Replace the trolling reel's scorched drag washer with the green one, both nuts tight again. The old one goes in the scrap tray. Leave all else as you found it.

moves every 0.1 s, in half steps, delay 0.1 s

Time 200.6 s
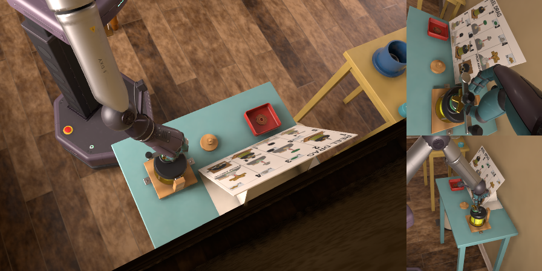C568 R502721327501600499600500506028t515525624i524568626m507568625r490541566l479539560e450601370

R491500499501352502500
R493500498501352502500e582580468
R496500500501352502500e615582491
R498500501501350502500e640584518
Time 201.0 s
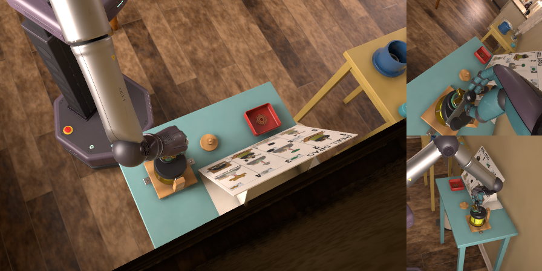C568 R501721327500600499565501576029t515525624i524569626m507569626r490541566l479539560e461612364

R501498502501350502500e648584538
R503498501501350502500e649582561
R503498501501352502500e641576580
R505500502501352502500m499498499e634570600
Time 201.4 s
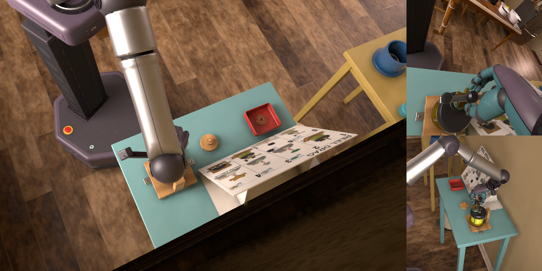C568 R501721327500600499488501599029t515525624i524568626m507570626r490541566l479539560e484625372

R505500502501356502500t500504501i500494500e624562617
R506498504501390502500m500499500e593546599
R503496503501432502500t500504500i500494500m500501500
Ri500498499m501500500e528520534
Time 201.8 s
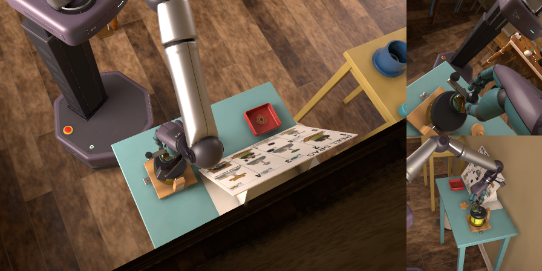C568 R502722327500600500426500567023t515528625i524563626m506568625r490541566l479539560e500632387

Rt501508498i499496499m500496499r500500499l500500499
Rt501512497i499494498m500494499r500500497l501500497
R498500501t501509498i499495499m500496499
Rt501510497i499494498m500496499r500500497
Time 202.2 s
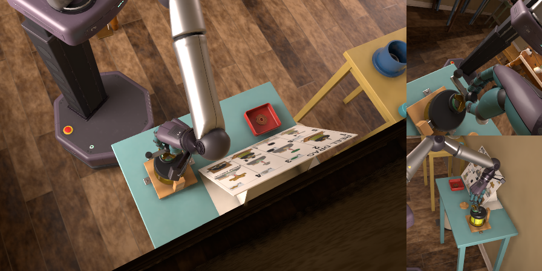C568 R502721327500600500421500561019t515530624i524562625m506566625r490541564l479539558e501633389

Rt501512497i499493498m500495498r500500497l501500497
R498500501500504500500t501513496
R496500501500540500500i499492498m500494498r500500497
R496500501499584498500t501514496i498492498r500500497l500500498
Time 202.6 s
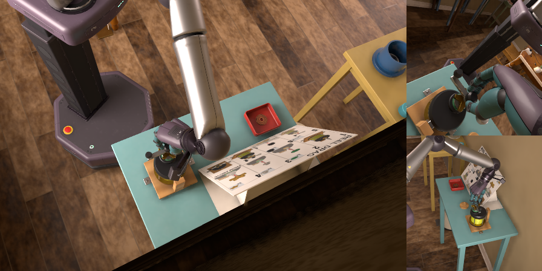C568 R502722327500600500423500564018t515531624i524562625m507566625r490540560l480539554e501634388

R496500501499622498500l500500498
R496498501501640497500
R496498501502646499500t502515496m499493498r499501498l500501499
R496498501502648499500t503517495i498491497m499492497l500501499
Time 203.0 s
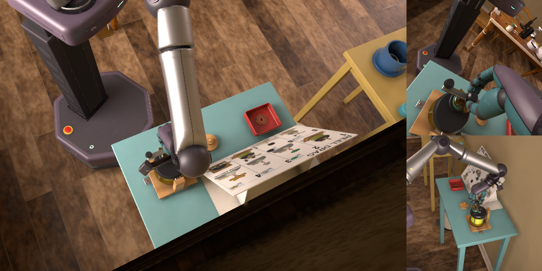C568 R501722327500600499483501599018t514531624i524562625m507566625r490540558l479539553e495633379

R498498501501648497500t503519494i498490497m499491497
R498498501501648497500t503516495i499491497m500492497r500501499l500501499
R498498501501648497500t503513496m500493498
R498498501499648498500t503515495m500492497r500501499l500501499
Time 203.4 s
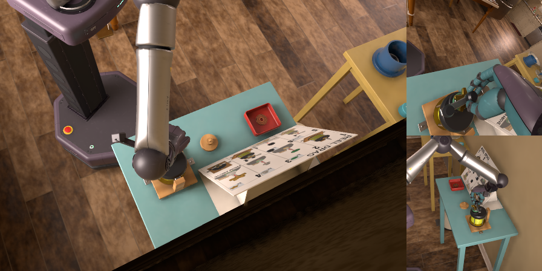C568 R501722328500600500560500580017t515531624i525562626m506566625r490541557l478541551e491626379

R498498501499648498500t502517495i497489497m500491497r500502499
R498498501499648498500t502518494i497489496l500501500
R500498500499648498500
R500498500500648500500t501518494
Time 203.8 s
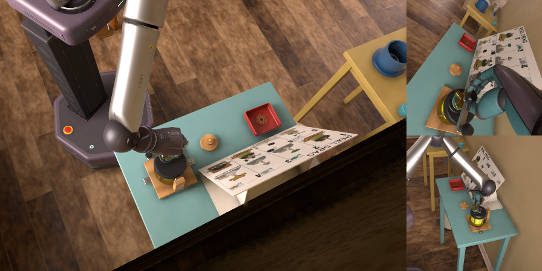C568 R502722328500600500599500512017t516531624i524562625m506565625r490543556l478542551e490615387

R500498500500650500500
R497498499500650500500
R497498499500648500500
R497498499498646501500e509470600
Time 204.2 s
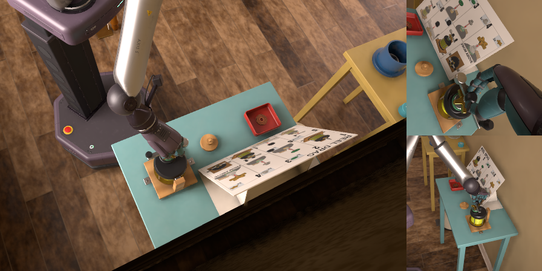C568 R502722328500600501577501436017t516530624i524561625m506564624r490543556l478542551e492608403

R496500500498630501500
R496500500498612501500
R495498498498596501500e429444461
R496496495496598501500
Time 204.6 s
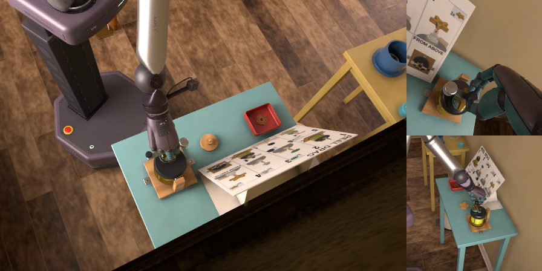C568 R502722328501600501520501402017t515531624i524561625m506564624r490543556l478542551e487601408

R496496495499612503500
R496498495501630502500e491512450
R495498498503640501500i498492498m500495498
R496498500503646501500
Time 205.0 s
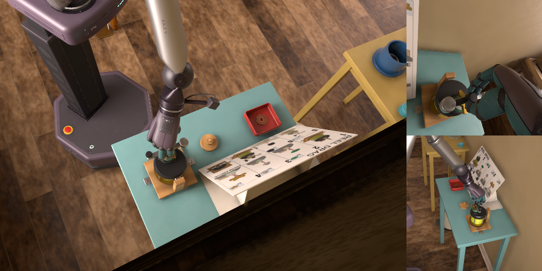C568 R502722327501600499456500410017t515529624i524560625m506563624r490543556l478542551e483600400

R496498500503648501500e539564446
R496498500503648501500
R496498500502648499500t501521493i499492497
R496500500502648499500
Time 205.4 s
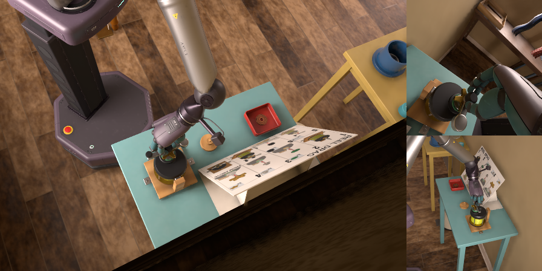C568 R502722327500600499404500470018t514529624i524560625m507564624r490543556l478542551e489610392

R496500500502646499500
R496498500504646499500e491574411
R496498500504646499500t503521493m499493497
R496498500504636499500
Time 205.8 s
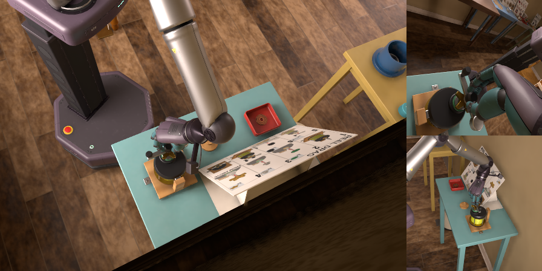C568 R502722327500600499413501549017t513530624i524560625m506564625r490543556l478542551e489621380

R496498500502610499500e495542461
R496500500502586499500e530550499
R496500500502570499500e561568530
R496500500500562500500t504520493e576588545
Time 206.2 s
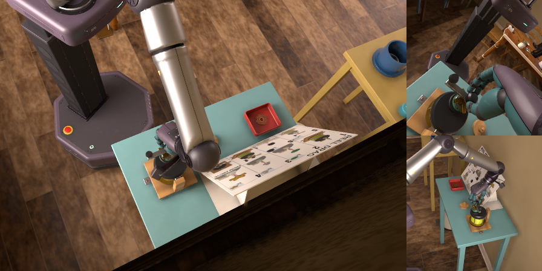C568 R501722327499600501451499587017t513530624i524560625m506564624r490543556l478542551e491629377

R499498498499552498500t502511497i499496499m500496499e572596545
R499498498497534499500t500501500i500499500m500499500e553580535
R501498497497518497500t500498500i500502500m500502500
Rt500496500i500504500m500504500
